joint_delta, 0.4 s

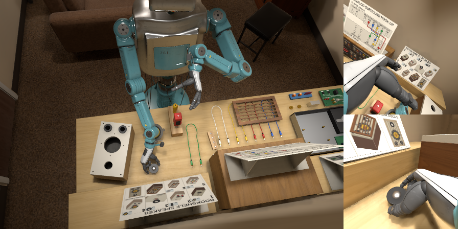R joints 45 -1 -28 29 -38 -32 130, 680 -187 831, 59 34 -73, 50 -87 0, 43, tips 15 6 125, 15 85 126, 6 44 74. L joints 76 20 -56 130 30 -104 147, 464 -7 1281, 47 -78 -42, -77 -59 24, 96, tips 15 12 123, 21 -106 124, 4 -106 125. Torso joints 402. Base. Camera 922 -166 2238, -37 9 -92, 15 99 4

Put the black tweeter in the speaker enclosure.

R500500500500500500500491t500505500i500491500m500500500 B500500500
